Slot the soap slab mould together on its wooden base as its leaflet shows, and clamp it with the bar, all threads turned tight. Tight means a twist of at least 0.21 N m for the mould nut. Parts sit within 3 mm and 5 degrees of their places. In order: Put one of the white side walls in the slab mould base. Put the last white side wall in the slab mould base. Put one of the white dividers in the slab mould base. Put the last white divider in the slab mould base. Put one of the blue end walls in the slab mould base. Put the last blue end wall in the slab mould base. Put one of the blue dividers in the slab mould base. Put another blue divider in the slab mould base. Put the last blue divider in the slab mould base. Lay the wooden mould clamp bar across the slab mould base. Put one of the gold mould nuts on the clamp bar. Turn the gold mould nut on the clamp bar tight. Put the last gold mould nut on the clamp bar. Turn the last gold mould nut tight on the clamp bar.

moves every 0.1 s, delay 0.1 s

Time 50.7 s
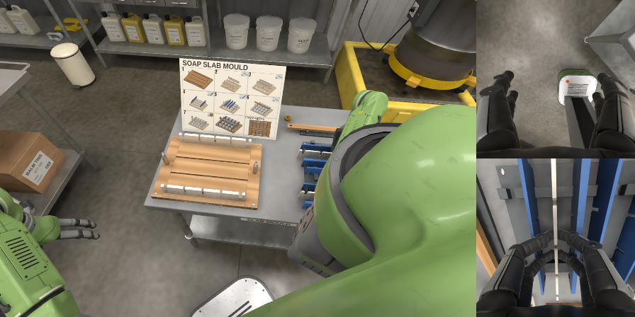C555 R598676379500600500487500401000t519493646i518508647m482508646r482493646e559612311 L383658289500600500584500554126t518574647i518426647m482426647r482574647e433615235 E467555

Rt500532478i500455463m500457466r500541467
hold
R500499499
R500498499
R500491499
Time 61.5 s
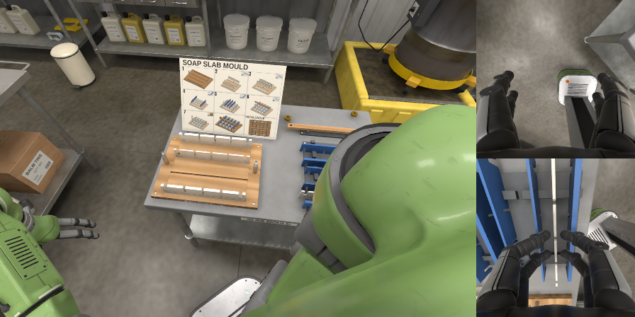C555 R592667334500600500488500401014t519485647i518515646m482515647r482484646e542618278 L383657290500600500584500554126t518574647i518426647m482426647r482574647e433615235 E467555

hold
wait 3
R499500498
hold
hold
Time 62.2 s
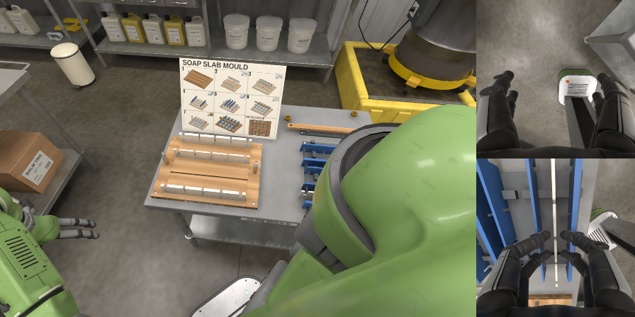C555 R592668334500600500488500401014t519485647i518515646m482515647r482484646e542618277 L383657290500600500584500554126t518574647i518426647m482426647r482574647e433615235 E467555

hold
R501504499
R500509499
R500513499501500500500
R500514499
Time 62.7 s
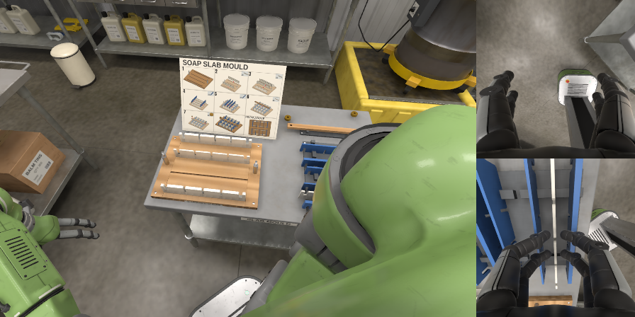C555 R592670334500600500488500401014t519485647i518515646m482515647r482484646e541620277 L383657290500600500584500554126t518574647i518426647m482426647r482574647e433615235 E467555

R500513499
R500510499
hold
hold
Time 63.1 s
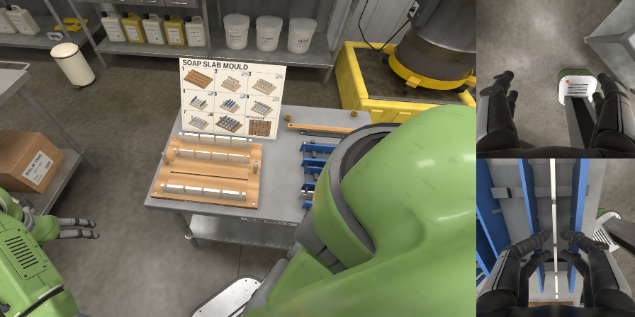C555 R592676334500600500488500401014t519485647i518515646m482515647r482484646e541622277 L383657290500600500584500554126t518574647i518426647m482426647r482574647e433615235 E467555

hold
R500500499t500503500i500498500m500497500r500502500
Rt500505500i500496500m500495500r500505500
Rt500505500i500495500m500495500
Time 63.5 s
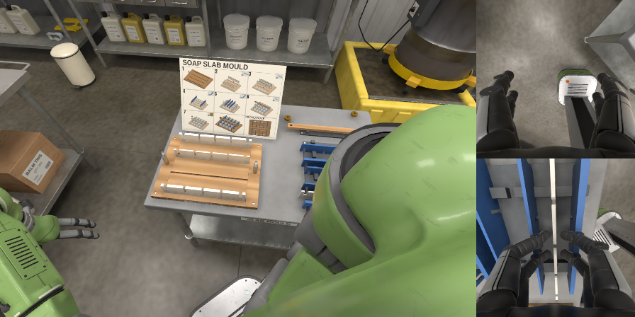C555 R592676334500600500488501401012t519486647i518515646m482514647r482485647e541622277 L383657290500600500584500554126t518574647i518426647m482426647r482574647e433615235 E467555

Rt500505500i500495500m500495500r500505500
Rt500505500i500495500m500495500r500505500
Rt500505500i500495500m500495500r500505500
Rt500500499i500499500m500499500r500505500
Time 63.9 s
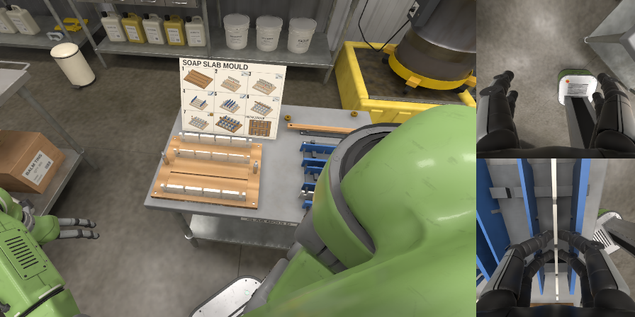C555 R592676334500600501488501401002t519491647i518510647m482510647r482491647e541622276 L383657290500600500584500554126t518574647i518426647m482426647r482574647e433615235 E467555

Rt500508496i500490495m500489495r500510496
Rt500521488i500472483m500471482r500527483
Rt500531479i500458468m500457467r500540468
R501499499t500533477i500456464m500455463r500543464
Ri500456465r500542466
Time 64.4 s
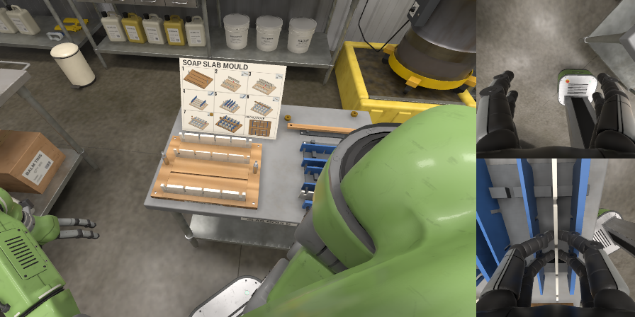C555 R592676334500600501488501401000t519494646i518508646m482508646r482494646e541622276 L383657290500600500584500554126t518574647i518426647m482426647r482574647e433615235 E467555

Rm500456464
hold
hold
R500491499
R500480499
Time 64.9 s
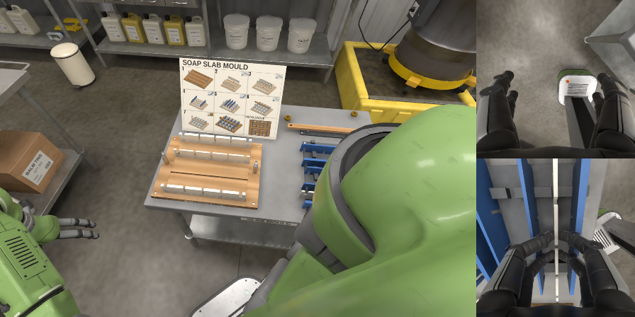C555 R592675334500600501488501401000t519494646i518508646m482508646r482494645e541622276 L383657289500600500584500554126t518574647i518426647m482426647r482574647e433615235 E467555

R500468499e502483502 Le500501500
R499459499
R493455504e503482506 Le500501500
R485458511
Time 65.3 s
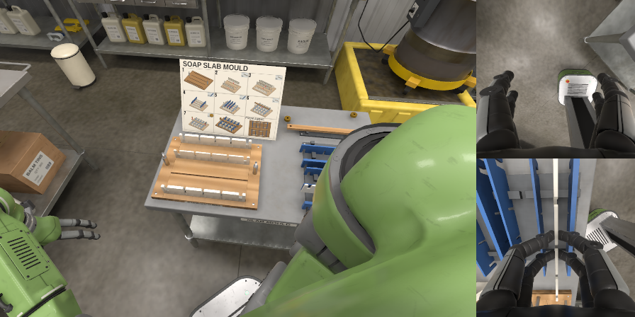C555 R591662334501600501488501401000t519494646i518508646m482508646r482494645e541617277 L383658290500600500584500554126t518574647i518426647m482426647r482574647e433616235 E467555

R473471522499500500500e501492510
R463487530 Le500498500
R458496533t500531479
R456498532500500500500
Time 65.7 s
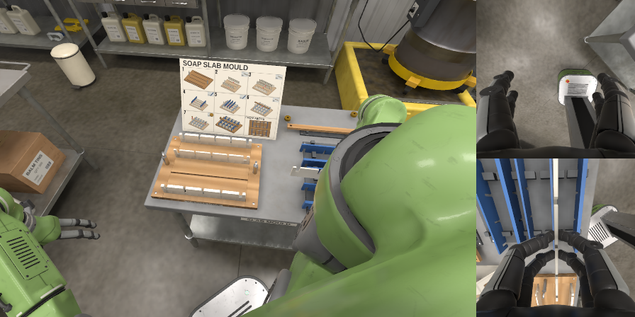C555 R579651345501600500488500401000t519494646i518508646m482508646r482494645e542613281 L383658290500600500584500554126t518574647i518426647m482426647r482574647e433616235 E467555

R454500529
R453499526
R450499522
R448499517
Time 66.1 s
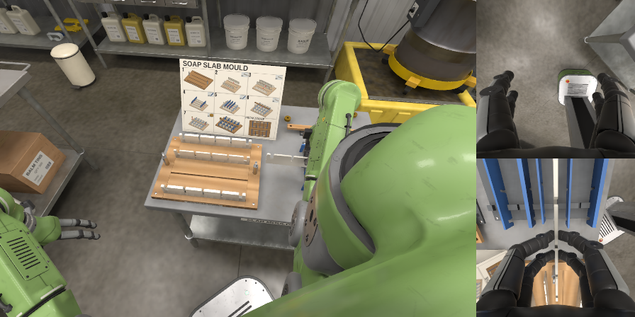C555 R556651358502600499488500401000t519494646i518508646m482508646r482494645e539614288 L383658289500600500584500554126t518574647i518426647m482426647r482574647e433616235 E467555

R446499513500499500500
R446499510e488497507 Le500501500
R446499507e488498507
R446499504e487499507
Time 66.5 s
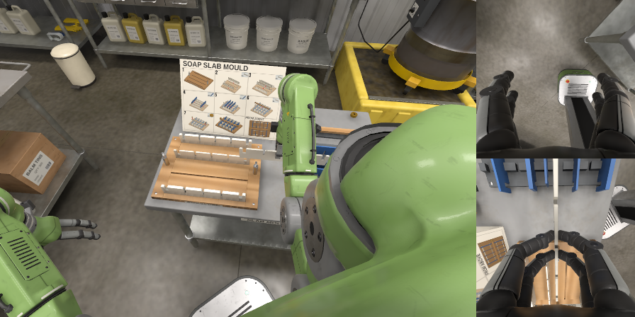C555 R535652363503600499489499401000t519494646i518508646m482508646r482494645e535614290 L383658289500600500584500554126t518574647i518426647m482426647r482574647e434616235 E467555

R445500502e486499507
R445499500500500500500e485496506 Le499501501
R445499497e484496507
R446499495
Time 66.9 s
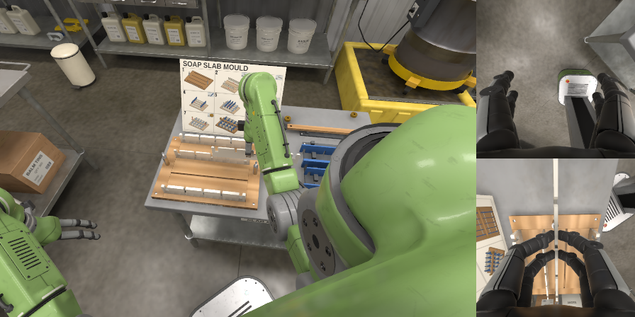C555 R508651364503600499489499401000t519494646i518508646m482508646r482494645e527612294 L383659289500600500584500554126t518574647i518426647m482426647r482574647e434617235 E467555

R446500494
R445500494
R446502493500500500500
R449507493 Le500496500
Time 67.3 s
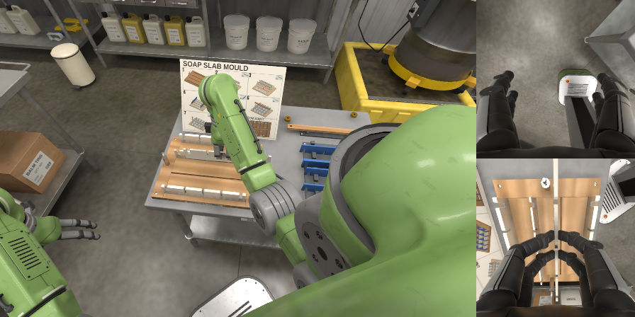C555 R487652362504600499489499401000t519494646i518508646m482508646r482494645e521613297 L383658289500600500584500554126t518574647i518426647m482426647r482574647e434617235 E467555

R462521495
R477533497
R490533498
R498526499
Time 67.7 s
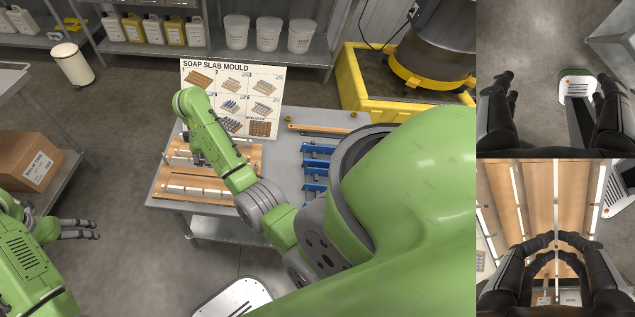C555 R473664360505600498489499401000t519494646i518508646m482508646r482494645e513620300 L383658289500600500584500554126t518574647i518426647m482426647r482574647e434615235 E467555

R502519499
R502512499
R501507500
R501504500
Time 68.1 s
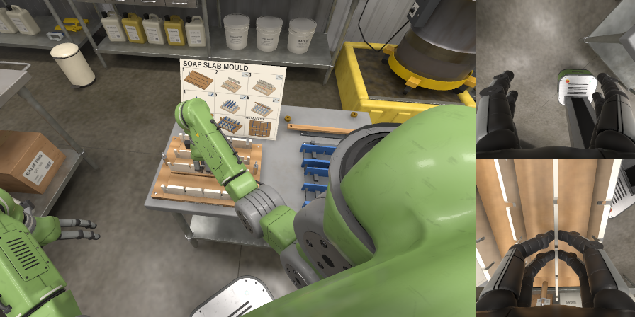C555 R472670360504600498489499401000t519494646i518508646m482508646r482494645e513623299 L383658289500600500584500554126t518574647i518426647m482426647r482574647e434615235 E467555

R501502499
hold
hold
hold
R500502500499499500500
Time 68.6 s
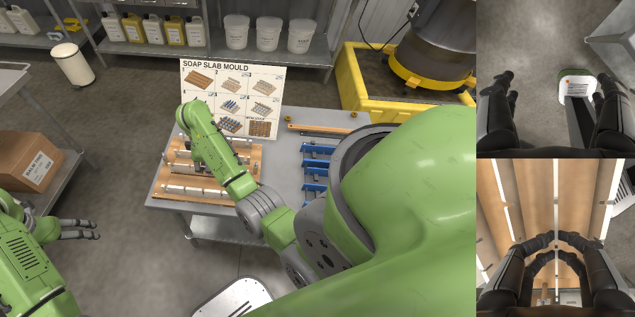C555 R473671360504600499489499401000t519494646i518508646m482508646r482494645e514624299 L383658289500600500584500554126t518574647i518426647m482426647r482574647e434615235 E467555

R500505500498499500500
R500505500
R500504499
R501502498t499530480i500456464
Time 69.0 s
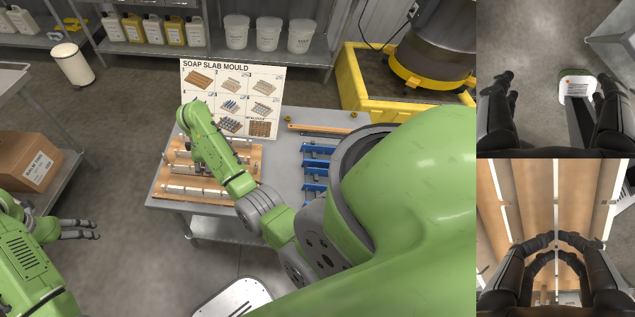C555 R472673360504600497489497401000t519494646i518508646m482508646r482494645e513624300 L383658289500600500584500554126t518574647i518426647m482426647r482574647e434615235 E467555

R501500497
R500500497
hold
R499501499
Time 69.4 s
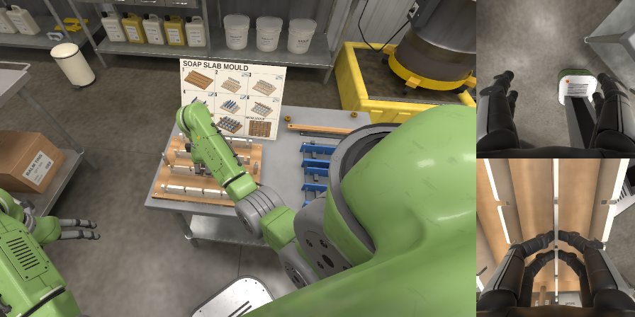C555 R472674360504600497489497401000t518494646i518508646m482507646r482494646e514625300 L383658289500600500584500554126t518574647i518426647m482426647r482574647e434615235 E467555

R498502501500500501500
R499502501500500502500
R501502500500500502500
R501503499
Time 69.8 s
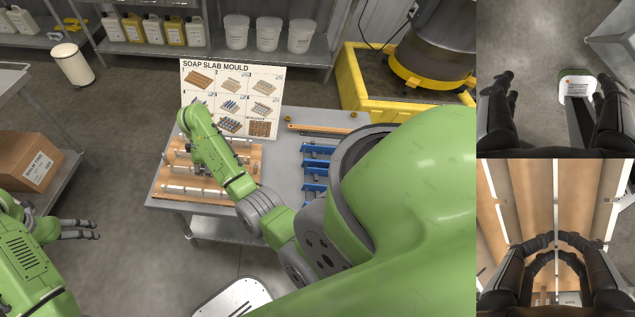C555 R472675360502600497489497401000t518494646i518508646m482508646r482494645e513625300 L383658289500600500584500554126t518574647i518426647m482426647r482574647e434615235 E467555

R502503499500500501500
R502502499
hold
hold
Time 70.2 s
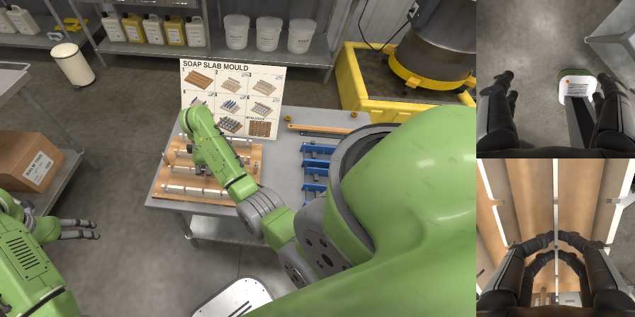C555 R472676360501600497489497401000t518494646i518508646m482508646r482494645e514626299 L383658289500600500584500554126t518574647i518426647m482426647r482574647e434615235 E467555

Rt500516492i500474486m500474486r500524486
Rt501500500i500499500m500499500r500501500
Rt500499500i500501500m500501500r500499500
Rt500499500i500501500m500501500r500499500
Rt499499499i500501499m500501499r500499499
Rt500498499i500502499m500502499r500498499
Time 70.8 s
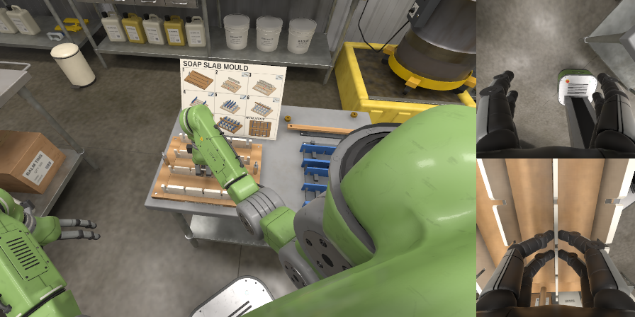C555 R472676360501600497489497401002t519492646i518510647m482510647r482491646e514626299 L383658289500600500584500554126t518574647i518426647m482426647r482574647e434615235 E467555

Rt500494500i500506500m500505500r500494500
Rt500493500m500506500r500493500
Rt500495501i500503501m500504501r500495501
hold
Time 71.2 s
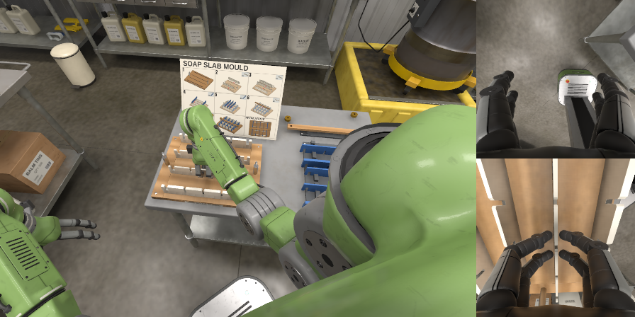C555 R472676360501600497489497401012t518486646i518515646m482514646r482487646e514626299 L383658289500600500584500554126t518574647i518426647m482426647r482574647e434615235 E467555

hold
hold
hold
R500491499
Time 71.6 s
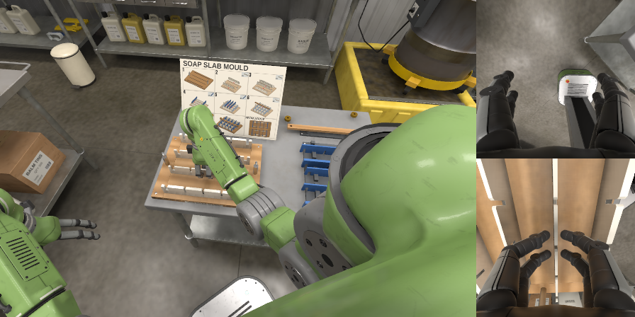C555 R472676360501600497489497401015t518484647i518516647m482516647r482484646e514626299 L383658289500600500584500554126t518574647i518426647m482426647r482574647e434615235 E467555

R501481499
R505470499
R513464500
R530472502501500500500
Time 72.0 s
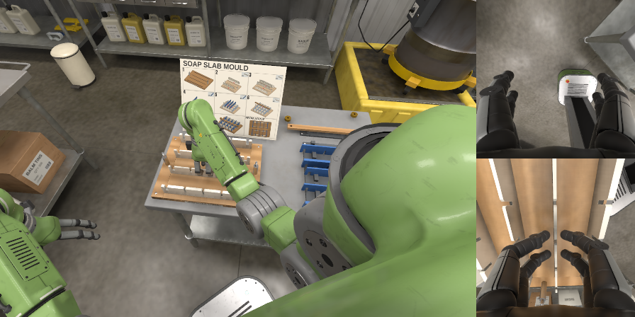C555 R473669360501600497489497401015t518484647i518515647m482516647r482484646e515623299 L383658289500600500584500554126t518574647i518426647m482426647r482574647e434615235 E467555

R547485503
R555494503
R557498504
R557500504
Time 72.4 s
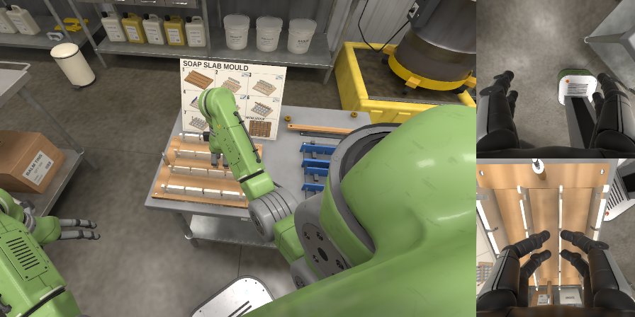C555 R493660362500600498489498401015t518484647i518515647m482516647r482484646e524620295 L383658289500600500584500554126t518574647i518426647m482426647r482574647e434615235 E467555

R556500504500500500500
R556500504
R557500503
R556500503e513492495 Le500501501
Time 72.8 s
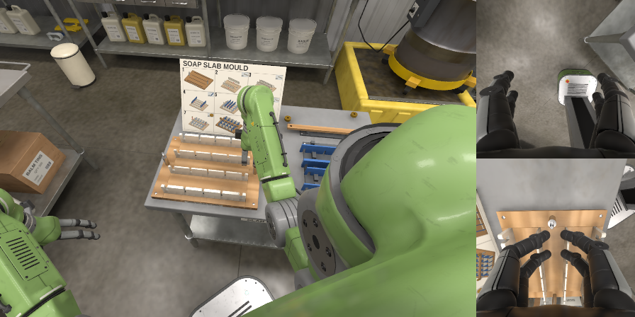C555 R514660363499600498489498401015t518484647i518515647m482516647r482484646e530620292 L383658289500600500584500554126t518574647i518426647m482426647r482574647e434615235 E467555

R556500503501500499500e512492498 Le499502501
R556500504
R556500503
R556499503
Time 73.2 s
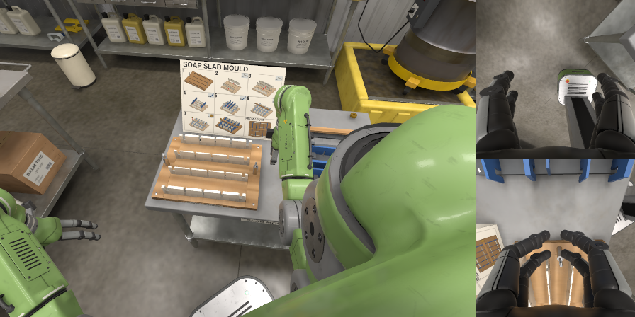C555 R538662365499600499489499401015t518484647i518515647m482516647r482484646e536618291 L383659289500600500584500554126t518574647i518426647m482426647r482574647e434617235 E467555

R556500503
R555500504501500499500
R556499504
R555499503
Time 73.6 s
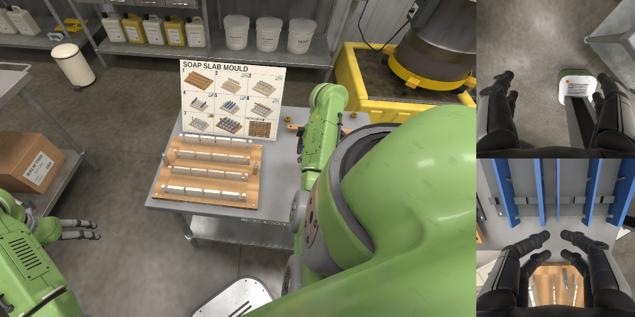C555 R565662367499600500489499401015t518484647i518515647m482516647r482484646e544616297 L383659289500600500584500554126t518574647i518426647m482426647r482574647e433617235 E467555

R554500503
R553504503501501499500
R548508503
R535512502501500499500
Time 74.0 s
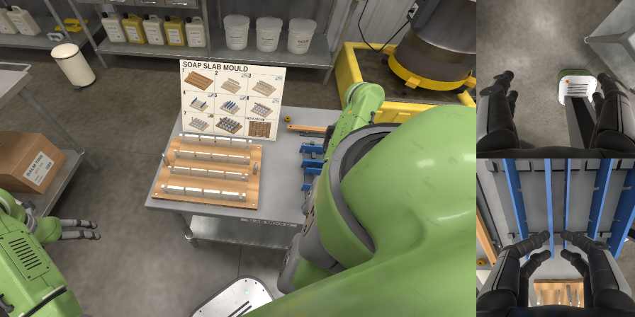C555 R586662369499600500489500401015t518484647i518515647m482516647r482484646e551614302 L383659289500600500584500554126t518574647i518426647m482426647r482574647e433617235 E467555

R523515501
R511514500
R504510499
R501506499
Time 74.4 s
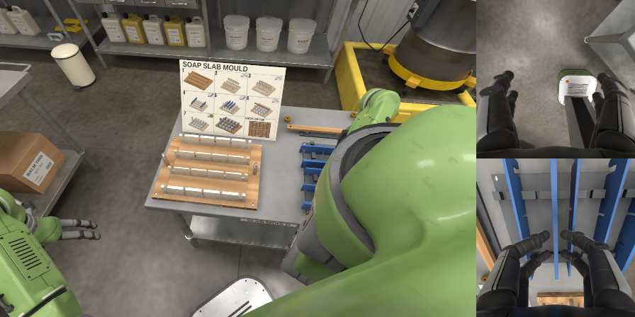C555 R597669369499600500489500401015t518484647i518515647m482516647r482484646e556615304 L383659289500600500584500554126t518574647i518426647m482426647r482574647e433617235 E467555

R500504499
hold
hold
hold
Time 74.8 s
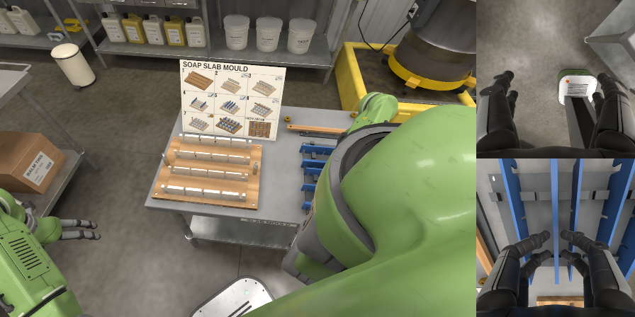C555 R598671370500600500489500401015t518484647i518515647m482516647r482484646e557617304 L383659289500600500584500554126t518574647i518426647m482426647r482574647e433617235 E467555

hold
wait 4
R499503499
R499508499
R499512499
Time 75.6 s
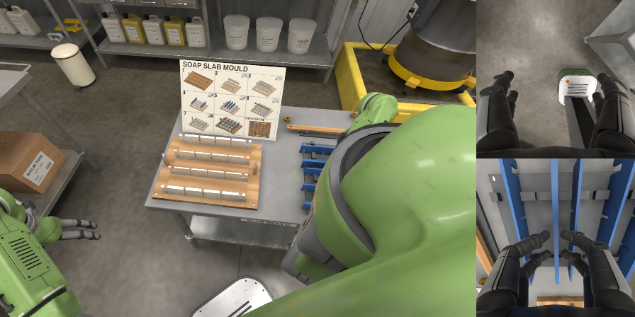C555 R597672370500600500489500401015t518484647i518515647m482516647r482484646e557617304 L383659289500600500584500554126t518574647i518426647m482426647r482574647e433617235 E467555

R499514498
R500512498
R500509499
R500504499
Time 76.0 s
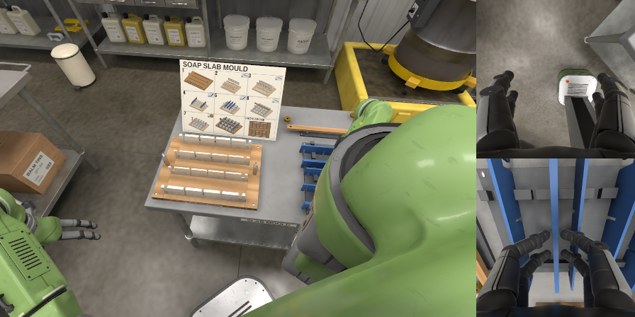C555 R597677369500600500489500401015t518484647i518515647m482516647r482484646e556619304 L383659289500600500584500554126t518574647i518426647m482426647r482574647e433617235 E467555

hold
hold
Rt500503500i500497500m500497500r500502500
Rt500505500i500495500m500494500r500505500
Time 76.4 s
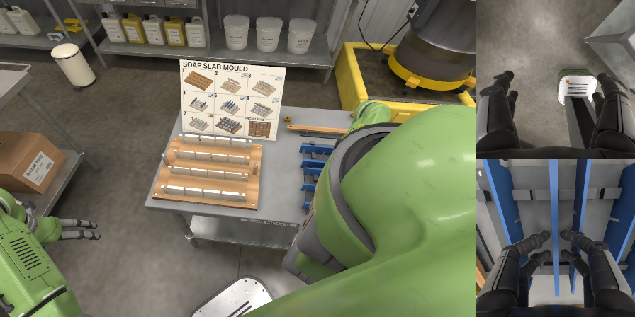C555 R597679369500600500489500401015t518484647i518515647m482516647r482484646e556620304 L383659289500600500584500554126t518574647i518426647m482426647r482574647e433617235 E467555

Rt500505500i500495500
Rt500505500i500495500m500494500r500505500
Rt500500499i500499500m500499500r500505500
Rt500507497i500489495m500488495r500510496
Rt500520489i500471483m500470482r500527484
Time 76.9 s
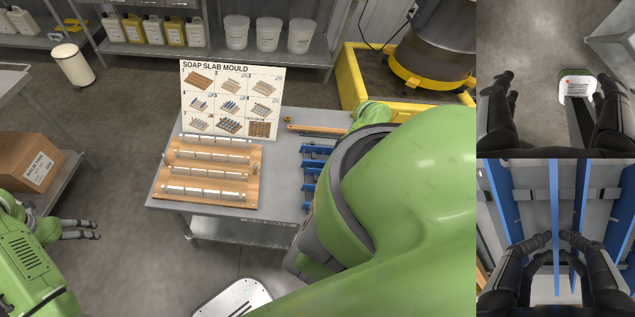C555 R597679370500600500489500401007t518488647i518512647m482512648r482489647e556620304 L383659289500600500584500554126t518574647i518426647m482426647r482574647e433617235 E467555

Rt500531481i500457469m500457468r500541470
R500499499t500533478i500456465m500455464r500543466
Rt500532479i500456466
Rm500456465r500542467
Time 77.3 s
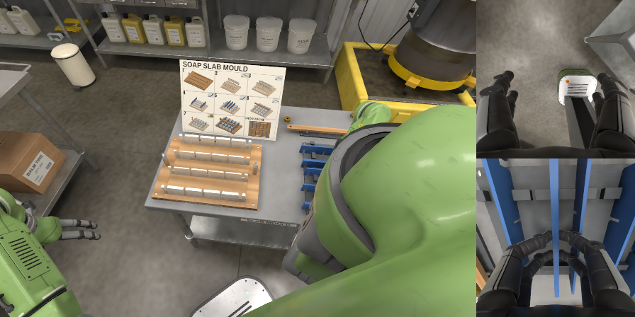C555 R597679369500600500489500401003t518491645i518510646m482510646r482491646e556620304 L383659289500600500584500554126t518574647i518426647m482426647r482574647e433617235 E467555

hold
hold
R499491499
R499481499
R500469499
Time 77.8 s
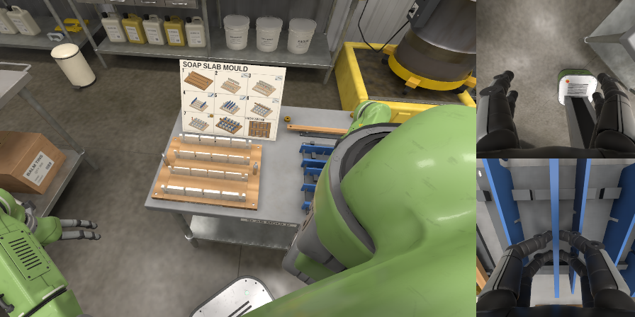C555 R597678369500600500489500401003t518491645i518510646m482510646r482491645e556619304 L383659289500600500584500554126t518574647i518426647m482426647r482574647e433617235 E467555

R499459498500501500500
R492454499500506500500
R483457499499512501500
R467471499499515501500
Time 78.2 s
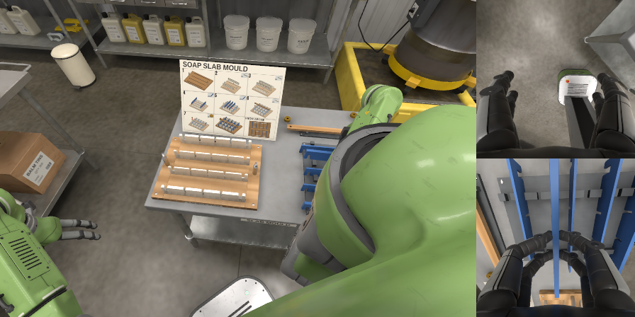C555 R595660369500600501482501402003t518491645i518510646m482510646r482491645e555612304 L383659289500600500584500554126t518574647i518426647m482426647r482574647e433617235 E467555

R454485500499516501500
R447494500499516501500
R446498500500516500500
R446500500500515500500
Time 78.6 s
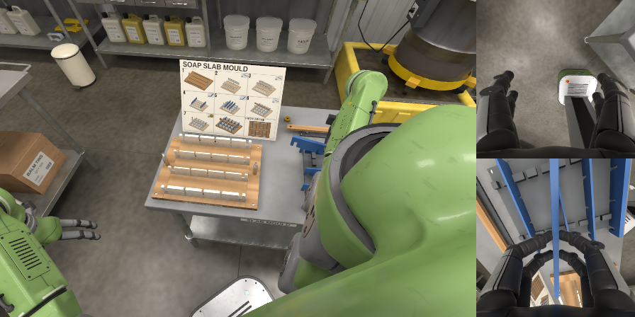C555 R575654370500600501460501409003t518491645i518510646m482510646r482491645e546614300 L383659289500600500584500554126t518574647i518426647m482426647r482574647e433617235 E467555

R446500500499515501500
R446499500499516502500
R447499500500516502500
R447500499500515501500
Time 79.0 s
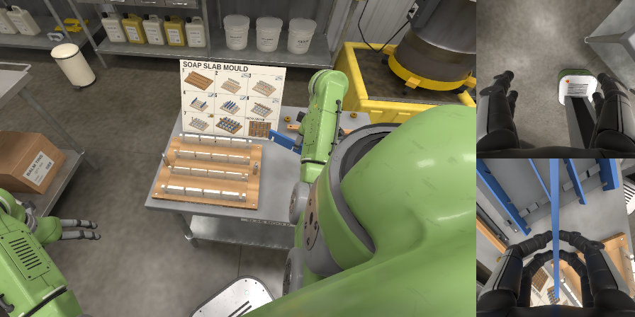C555 R555654371500600500442500419003t518491645i518510646m482510646r482491645e541616299 L383659289500600500584500554126t518574647i518426647m482426647r482574647e433617235 E467555

R446499499500515501500
R446499500500515501500
R447499501500515501500
R448499500499515501500
